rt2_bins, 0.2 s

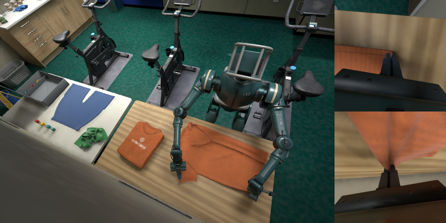R 724 -193 838, 58 29 -76, -45 89 0, 3. L 624 314 824, 4 30 -95, 99 -16 -1, 3. Base. Camera 867 -52 2079, -43 -32 -85, -41 90 -13

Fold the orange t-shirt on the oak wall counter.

0 120 129 140 125 131 138 247 126 128 131 126 128 130 250 128 128 128
